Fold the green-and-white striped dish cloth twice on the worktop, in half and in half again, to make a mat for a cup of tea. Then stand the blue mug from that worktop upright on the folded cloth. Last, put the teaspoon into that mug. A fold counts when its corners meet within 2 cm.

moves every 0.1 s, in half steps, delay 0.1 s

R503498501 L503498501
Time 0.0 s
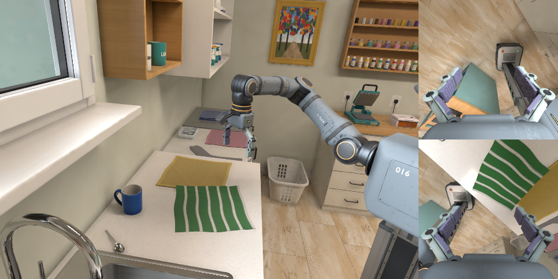C522 R532595468500600500442500581106e595550518 L646596306500600500441500581106e718527343

R503496501 L503496501
R503488501e499488498 L503488501e497488499
R503476501e499476498 L503476501e497476499
R503460501e499462498 L503462501e499462498
R503448501e501448497 L504450500e497452499
R503436501e503436494 L504438500e496444502
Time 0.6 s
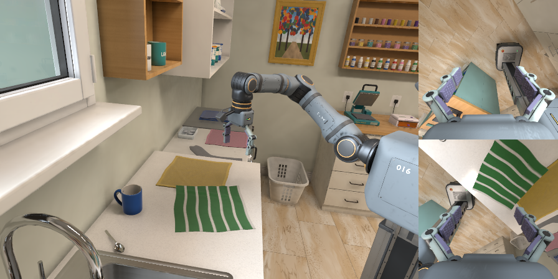C522 R531593468500600500442500581106e595547518 L646593306500600500441500581106e718524343

R503432501e503432494 L504432500e496440505
R504432500e503432494 L503432501e496438505
R504436500e501436497 L503438501e496440502
R503440501e499440498 L503440501e496440500
R503442501e499440498 L503442501e497442499
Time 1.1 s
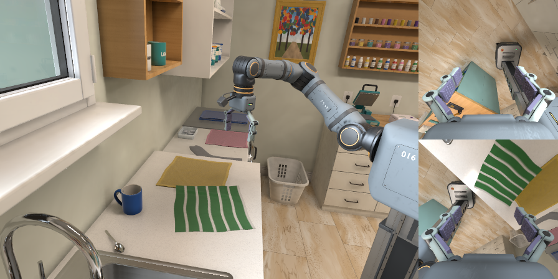C522 R532580468500600500442500581106e595534517 L646580306500600500441500581106e718512344

R503440501e499440498 L502442499e496442500
R503442501e499442498 L503444501e497444499
R503442501e499442498 L503442501e497444499
R503444501e497444499 L503444501e497444499
R504444500e499444498 L503442501e497444499
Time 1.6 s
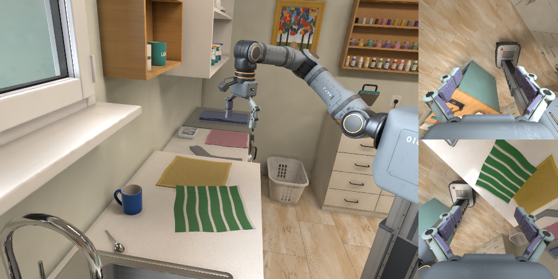C522 R531568468500600500442500581106e595523517 L646569306500600500441500581106e718501344

R504442500e499442498 L503444501e497444499
R504442500e499442498 L503444501e497444499
R503442501e499442498 L504444500e497444499
R503442501e499442498 L504444500e497444499
R503444501e499444498 L504444500e497444499
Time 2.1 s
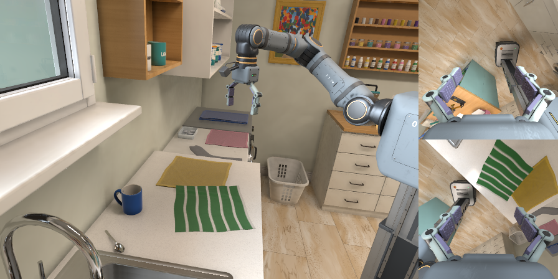C522 R532557468500600500442500581106e595511517 L646558306500600500441500581106e718489344

R503444501e499444498 L503444501e497444499
R503444501e499444498 L503444501e497444499
R503446501e498446501 L503446501e496444497
R503454501e496454505 L503454501e499446494
R504466500e496464505 L503466501e499458494
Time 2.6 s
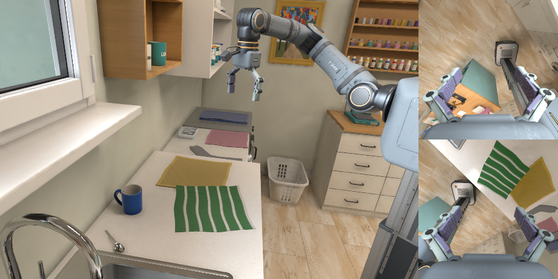C522 R531546468500600500442500581106e595500517 L646547306500600500441500581106e718478343

R504478500 L503480501
hold
hold
hold
hold
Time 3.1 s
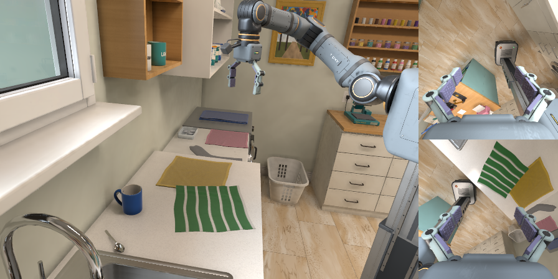C522 R531542468500600500442500581106e595496518 L646543306500600500441500581106e718473343

R502498504
R495508507500502500500
R478526518496504497500 L504498500
R456556532495510494500
R435594552493514490500
R423636577495522487500
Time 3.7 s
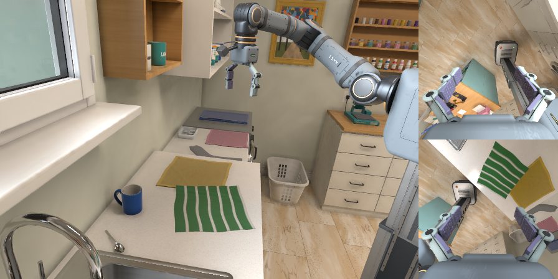C522 R529545470501600499443502582106e593499518 L647542305500600500441500581106e718473343

R428680603498526483500
R446720630501532477500
R481754652506536472500e473660517
R523774669512540467500
R570778673519538463500
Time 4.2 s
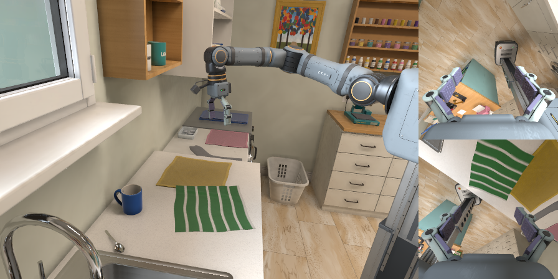C522 R515581489515599494460511591106e583524521 L646542306500600500441500581106e718473342

R610762668523536461500
R633728650523530463500
R636680625521524467500
R616628593517516476500
R580576558512510485500
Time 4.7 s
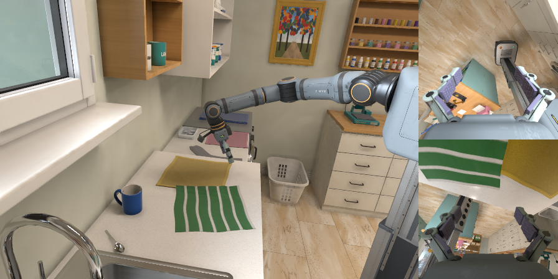C522 R533631521539592499485508599106e588552524 L646542306500600500441500581106e719473342

R542534528507504492500
R516510510
hold
hold
hold
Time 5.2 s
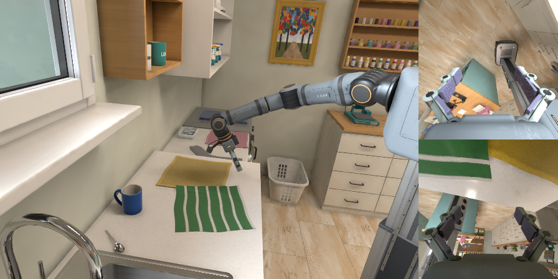C522 R542641528546589501490504599106e591557524 L646542306500600500441500581106e718473342

hold
hold
R504494500
R506494499
R506494499
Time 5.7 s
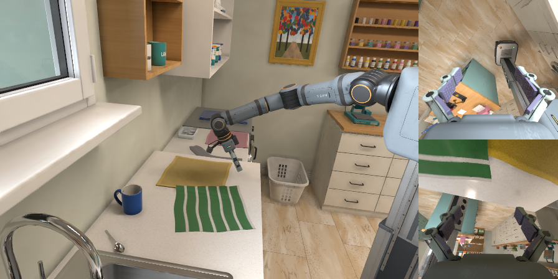C522 R542641528546589501490504599106e591557524 L646542306500600500441500581106e718473342

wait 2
R504496498
hold
R504496498500500500494
R504500500
R504508500500500500476
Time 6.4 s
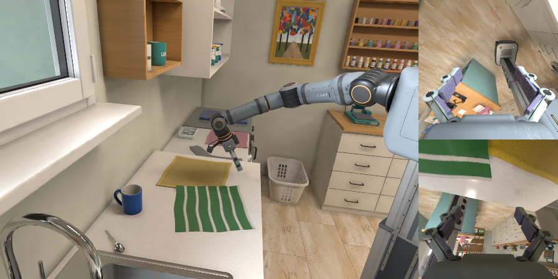C522 R543641528546589501490504599106e591556524 L646542306500600500441500581106e718473342

R503520501
R502534499500500500470
R500546500
R502554499501500502468
R502558499
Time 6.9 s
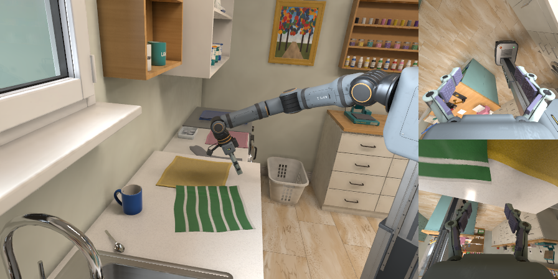C522 R543645528546589501490504599064e591563522 L646542306500600500441500581106e718473342

R502558499501498502479
R499556498
R499554498501498502489
R499550498e483536459
R502542499
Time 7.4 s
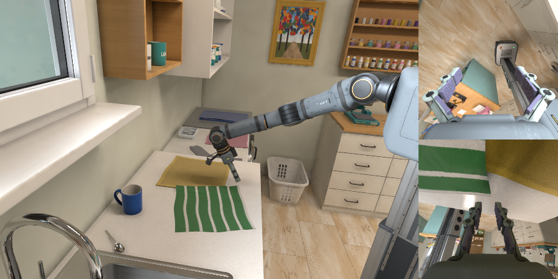C522 R542657528546589501489504599028e589573513 L646542306500600500441500581106e718473342

R503532501
R504522500
R504512500
hold
hold
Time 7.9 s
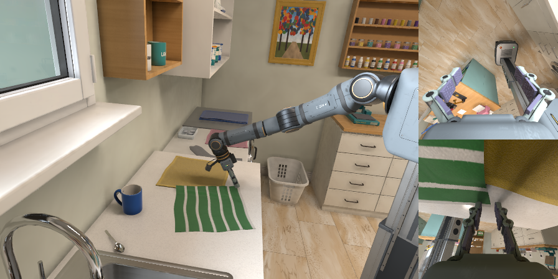C522 R542664528545589502489504599028e587577508 L646542306500600500441500581106e718473343

hold
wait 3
R503500496
R503502492500500500493
R503502489
R504502487500500500486
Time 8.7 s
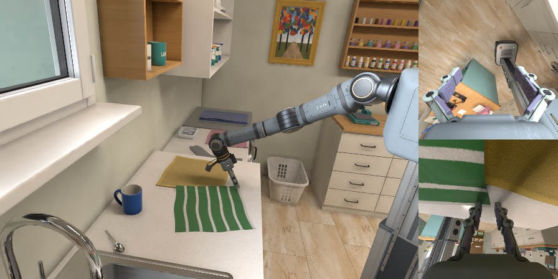C522 R542664528545589502489503599028e587577507 L646542306500600500441500581106e718473343

R504502487
R504502491500500500493
R506502490500500500493
R506502490500500500495
R506502490
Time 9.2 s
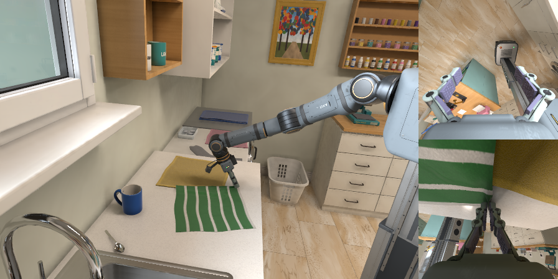C522 R542665526545589502489503599003e588578508 L646542305500600500441500581106e718473343

R506502490
R505502493
hold
hold
hold
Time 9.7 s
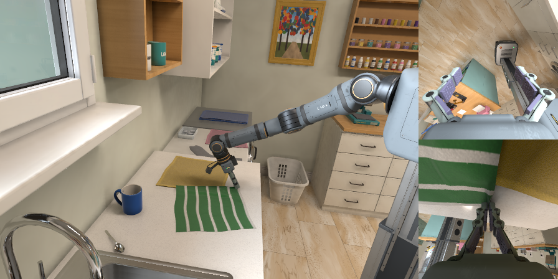C522 R543665524545589503489503599002e589578508 L646542306500600500441500581106e718473343

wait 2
R500490491
R496476484499500503500
R490450469500500504500
R488428456501500506500
R490416438504500507500
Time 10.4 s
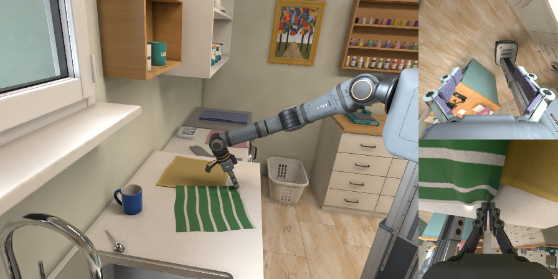C522 R541661521544590503489502599002e590577511 L646542306500600500441500581106e718473343

R495416421505500509500
R500424405506500511500
R506434395504500512500
R510444389504500512500
R513454387504500512500
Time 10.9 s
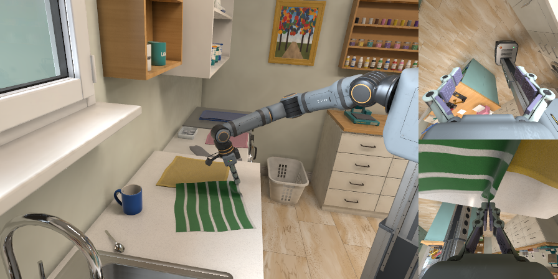C522 R540646505537593507488497599002e592566521 L646542306500600500441500581106e718473343

R519472386505500513500
R526492385506500515500
R530512385506500515500
R533526386504500516500
R535538387504500516500
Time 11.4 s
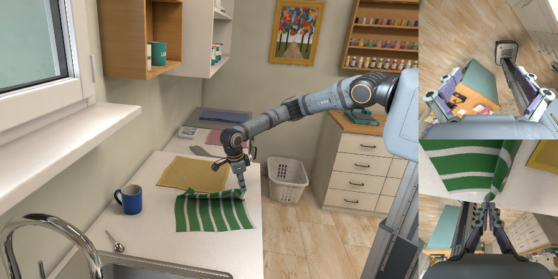C522 R544643482528595511488492599002e594569521 L646542306500600500441501581106e718473343

R537544390506500515500
R537550395506500515500
R536550404505500513500
R530544423504500512500
R523532445
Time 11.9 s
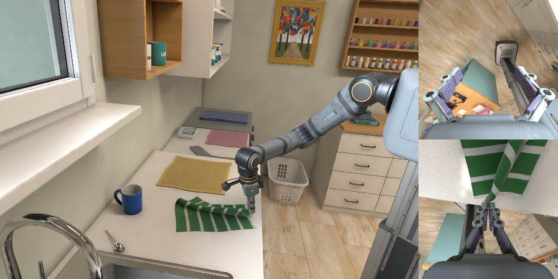C522 R551653461518597514489487599002e603592505 L646542305500600500441501581106e718473343

R515518468
R509508486501500502500
hold
hold
R501498502
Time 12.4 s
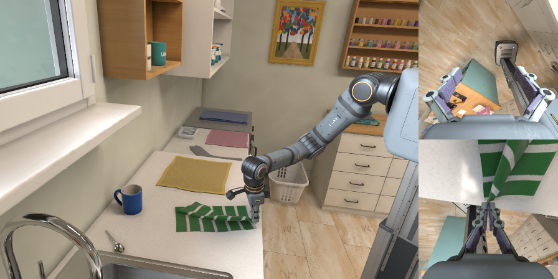C522 R553656455516597516490486598002e608599496 L646542305500600500441500581106e718473343

hold
hold
hold
R499500503
hold
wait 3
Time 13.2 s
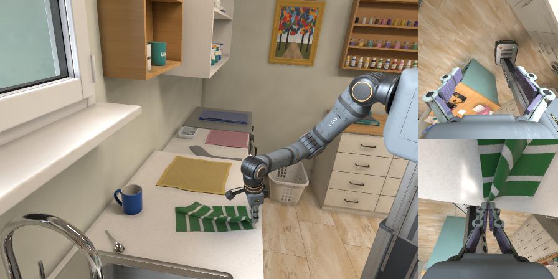C522 R552656455516597516490486598002e608599496 L646542306500600500441500581106e718473343

R503504505
R504510507500498500500
R506520511
R506526511
R505528509
R503522505500500500532
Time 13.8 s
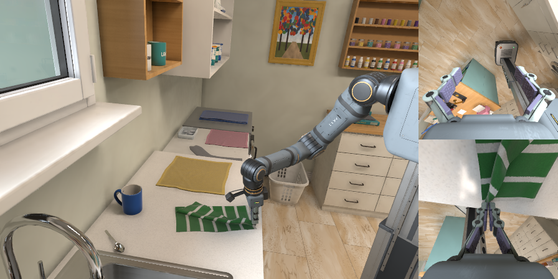C522 R553660457516597516489486598002e609599497 L646542305500600500441500581106e718473343

R502514504
hold
hold
hold
hold
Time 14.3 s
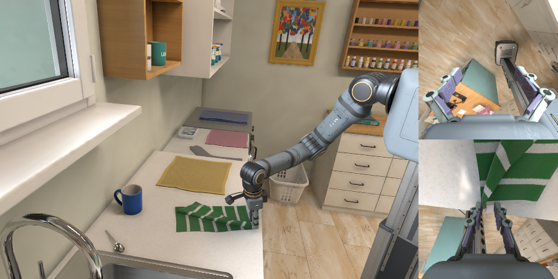C522 R553662457516597516489486598032e610600496 L646542305500600500441500581106e718473343

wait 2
R502490499
R502480499
R500458496499500503500
R494438497499502503500
R478424509497506504500
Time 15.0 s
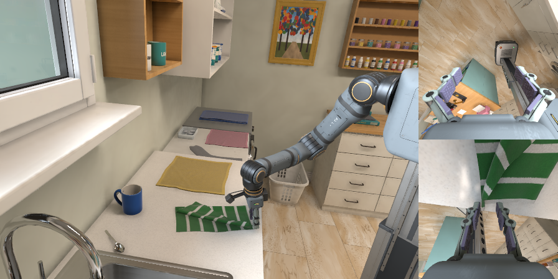C522 R553660457516598516489486598034e609599497 L646542305500600500441500581106e718473343

R458420524496510505497
R435426543494514505500
R416430555492518506496
R406434565491520509500
R402436567491522509500
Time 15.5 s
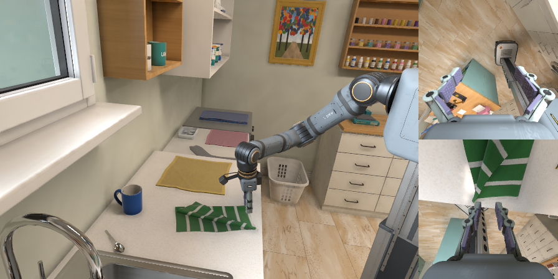C522 R544645461513598512496489599030e600589506 L646542305500600500441500581106e718473343

R403436569490522512500
R405436568490522512500
R405434568490520512500
R405436568492520511497
R404436566492520511500
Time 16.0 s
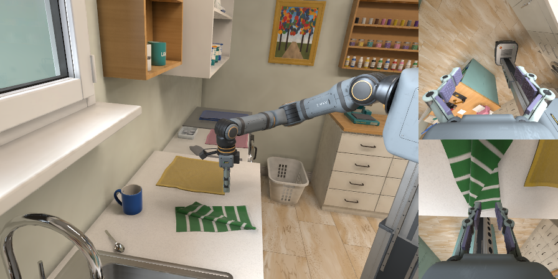C522 R524633475508600504511495599030e589572515 L646542306500600500441500581106e718473343

R404436566492522511500
R406438565492520511500
R413442562492520511500
R431454550496516509500
R453466536497512508500
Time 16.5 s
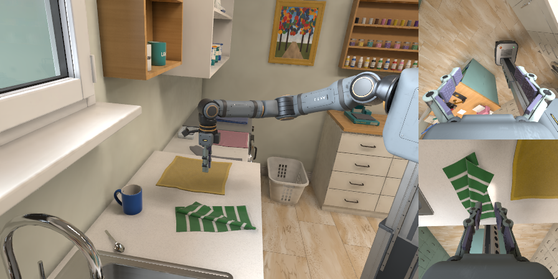C522 R504621488502600496525503597027e582566512 L646542306500600500441500581106e718473343

R476480519
hold
hold
R502498499
hold
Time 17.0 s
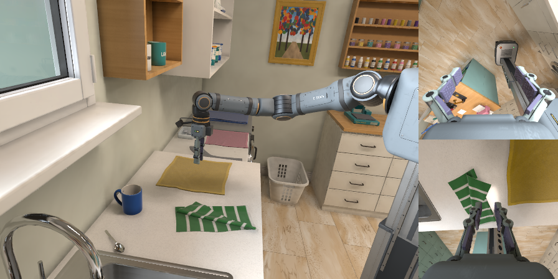C522 R498616493498600495530505595027e579565509 L646542306500600500441500581106e718473343

hold
hold
R504500500 L504502500
R504510500e499514498 L504510500e496510500
R504524500e498528496 L504524500e496526500
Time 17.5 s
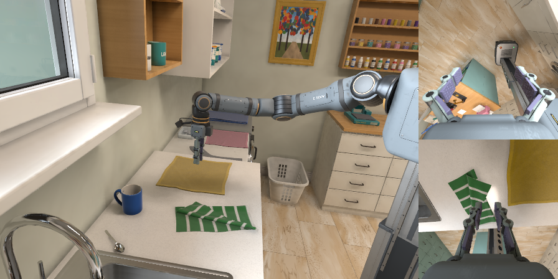C522 R497617493498600495530505595027e579565508 L646543306500600500441500581106e718473343

R504540500e498546496 L504542500e496542500
R504554500e498556496 L502556499e496554497
R503564501e499562494 L502568499e497560495
R503566501e499564494 L503568501e497560495
R504562500e500562496 L504564500e498558496
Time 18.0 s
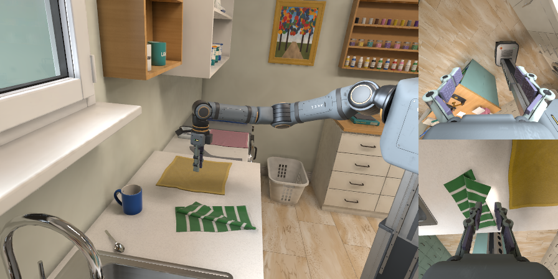C522 R497627493498600495530505595027e579573508 L646552306500600500441500581106e718481342

R504556500e498560496 L504556500e497556499
R504554500e498558496 L506554499e497556499
R504550500e498556496 L504552500e496554502
R504550500e498556496 L504552500e496554502
R504552500e498558496 L504554500e496554500
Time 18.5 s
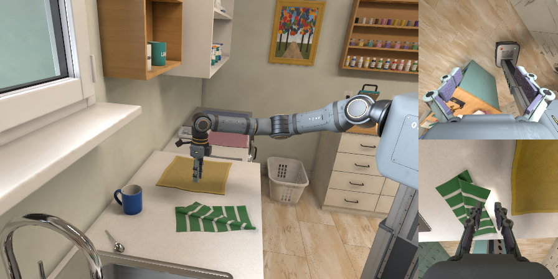C522 R497639493498600495530505595027e579585508 L646564306500600500441500581106e718493342

R504552500e498558496 L504552498e496554500
R504554500e498558496 L504554500e497554499
R504552500e498556496 L504554500e496554500
R503550501e498556496 L504554500e496554500
R503544501e496554497 L504546500e496552505
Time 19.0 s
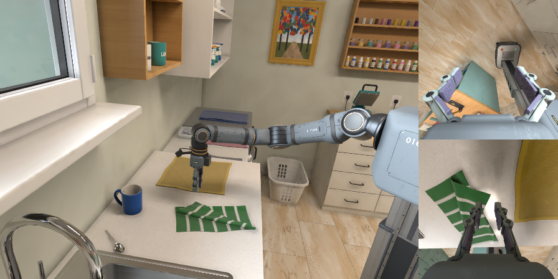C522 R498650493498600495530505595027e579596508 L646575306500600500441500581106e718504342

R503532501e497546499 L502534499e495542507
hold
hold
L504502500
hold
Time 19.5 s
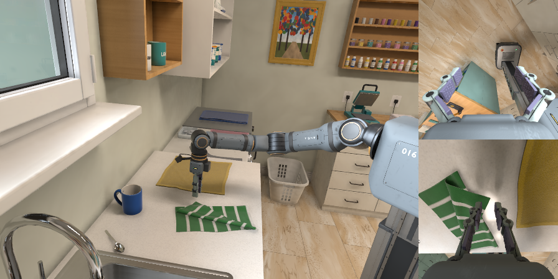C522 R497655493498600495530505595027e579604509 L646581306500600500441500581106e718512343

R504498498
hold
hold
R503504501
R504512500
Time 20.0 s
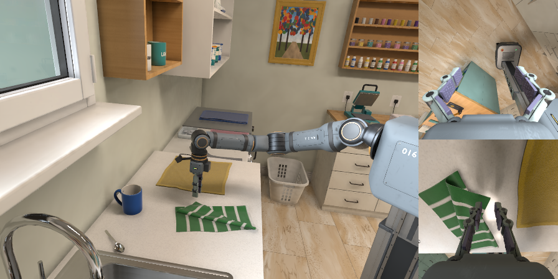C522 R497655493498600495530505595027e579604509 L646581306500600500441500581106e718512343

R504526498500502500500
R504540495500504500500
R503546496
R503542496
R504532498500502500500
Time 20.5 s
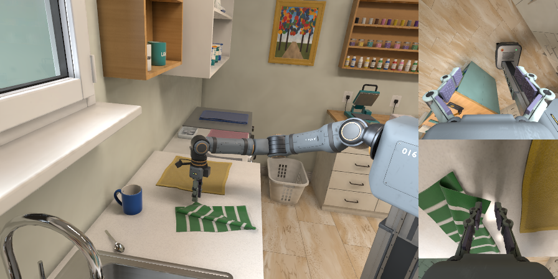C522 R497662492498600495532505595027e579606507 L646581306500600500441500581106e718512343

R504520500
R503510501
R503504501
R502504499
R502504495500500500494
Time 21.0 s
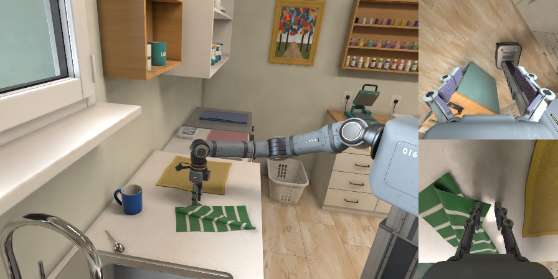C522 R498665492498600495533505594027e579608506 L647581306500600500441500581106e718512343

R500504491 L501498502
R499504489498500501487
R497504486
R497504486497500499478
R498504488
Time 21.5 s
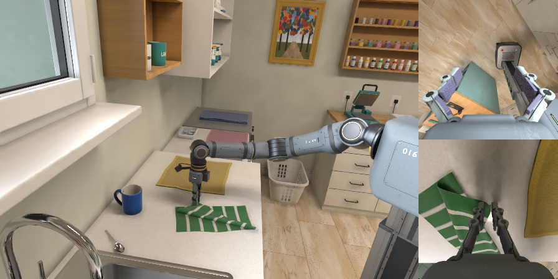C522 R497665491498600495532505594013e579609504 L646581306500600500441500581106e718512343

R499504489
R500504491
R500504491
R500504491
hold
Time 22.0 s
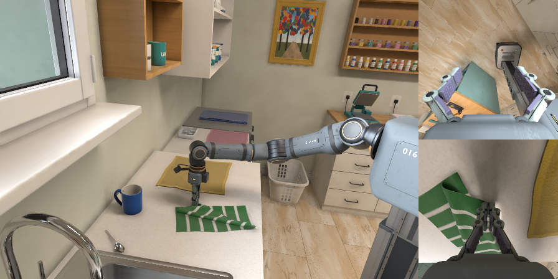C522 R496665489499600495532505594002e578609502 L647581306500600500441500581106e718512343

hold
hold
hold
R500494496501500502500
R498482488504500503500
R492462472508500503500
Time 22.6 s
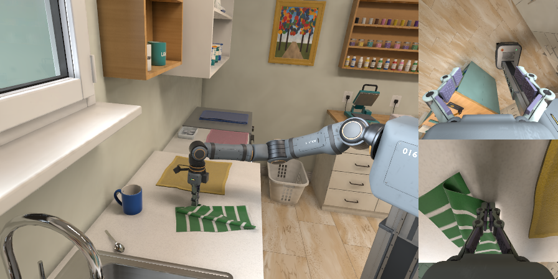C522 R496665488498600495532505594002e578610502 L646581306500600500441500581106e718512343

R486444456513498504500
R480436436519498506500
R477440422524498508500
R473452410527498508500
R472466404530498509500
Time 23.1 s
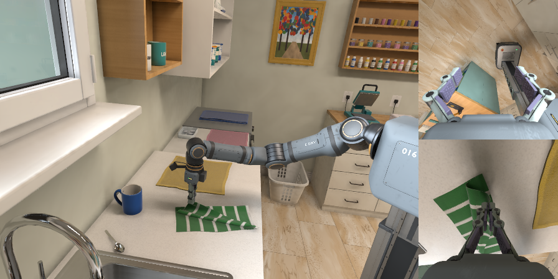C522 R492655478495600506531496595002e574611494 L646581306500600500441501581106e718512343

R472486399532498510500
R474502399534498509500
R478514398534498509500
R484518405531496511500
R493518422525496509500
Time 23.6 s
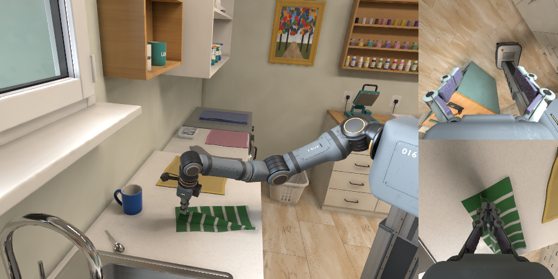C522 R486654458489596527531477592002e570613469 L646581306500600500441501581106e718512343

R498514445517496507500
R500508470
R501502488504500503500
hold
hold
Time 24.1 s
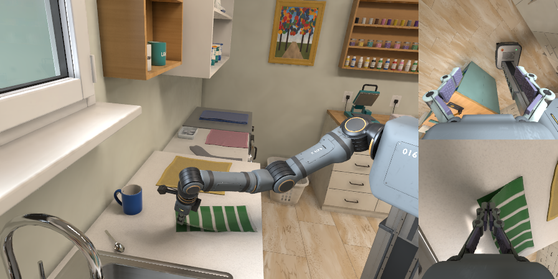C522 R485656448485592536531469590002e570612456 L646581305500600500441500581106e719512343

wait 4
R504498503
hold
hold
hold
R500504500
R499510498
R496518497502500499500
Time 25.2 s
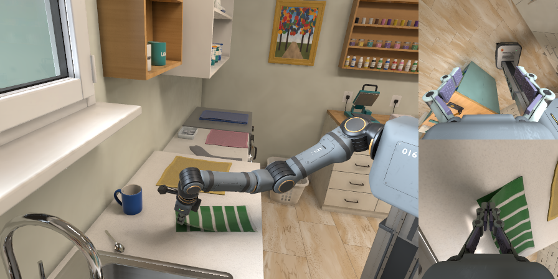C522 R485657449485592536531469590002e570613456 L646581306500600500441500581106e718512343

R496524497
R496522497
R497520499500498500532
R500510500
hold
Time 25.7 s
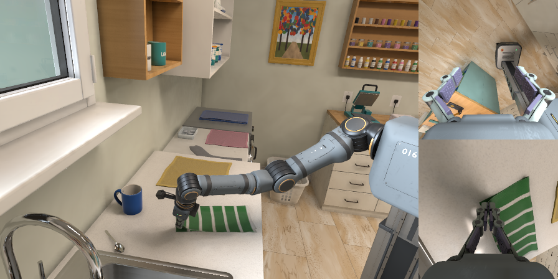C522 R484661448486592537531469590002e569611454 L646581305500600500441500581106e718512343

hold
hold
hold
hold
R503490501
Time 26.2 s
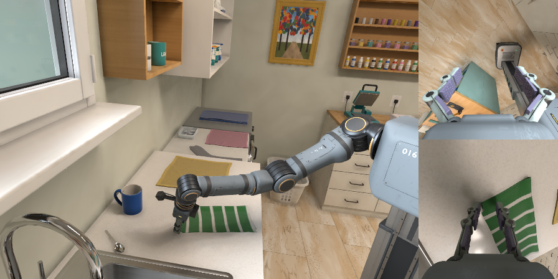C522 R484662448486592537530469590034e569611454 L646581306500600500441500581106e718512343

R502480499
R500460496
R498442492
R500438491
R501448493
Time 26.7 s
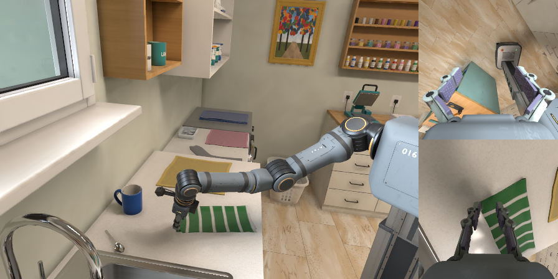C522 R483656447485592537530469590034e569610454 L646581306500600500441500581106e718512343

R503468496
hold
R503492501
hold
hold
L503498501
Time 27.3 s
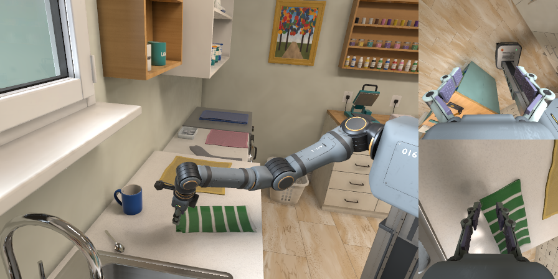C522 R483651446486592537530469590034e568608453 L646581306500600500441500581106e718512343

R503490501e498488496 L503490501e495490498
R503474501e498472496 L503474501e495474498
R503454501e498454496 L503454501e494456501
R504436503e498442496 L504438503e493444504
R504430503e498438496 L504432503e491438505
R504434503e498438496 L504434503e493438504
